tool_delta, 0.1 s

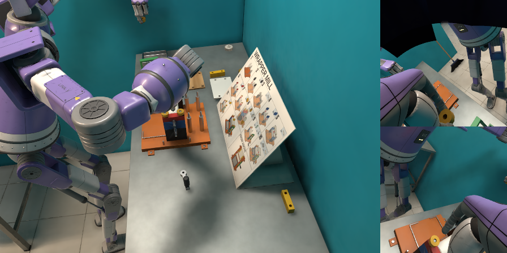R -120 644 745, 0 100 0, -65 0 76, 26, tips 15 19 124, 15 75 125, 7 43 74, -10 40 66. L -235 567 1186, 0 100 1, 22 -1 98, 10, tips 15 -29 124, 16 -62 125, 6 -45 63, -10 -42 56. Base. Camera 878, -5 71 70, 100 7 0

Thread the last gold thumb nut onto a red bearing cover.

R500500501500500500501t500500500i500499500m500500500r500501499 L469451499501499489490t502483495i502516495m500500500r500501500 B500500500
